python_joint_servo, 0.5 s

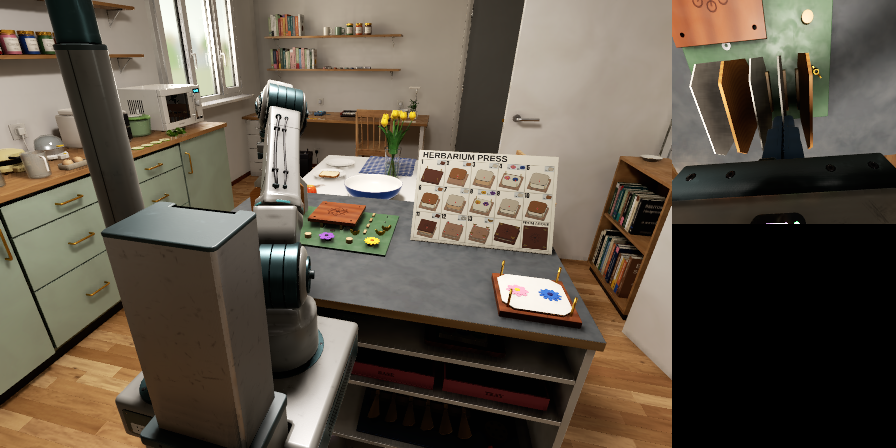R joints -16 46 19 59 -14 78 -57, 643 269 186, 0 0 -100, -100 1 0, 1. Torso joints 516. Base. Camera -451 -258 560, 87 25 -42, 27 -96 -1
arm.servo_j([-0.271, 0.794, 0.330, 1.023, -0.236, 1.358, -1.001])
arm.gripper.move(0.001)
torso.move(0.516)
base.move(0.000, 0.000, 0.000)

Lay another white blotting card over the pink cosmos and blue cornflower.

arm.servo_j([-0.162, 0.699, 0.301, 1.126, -0.370, 1.423, -1.310])
arm.gripper.move(0.000)
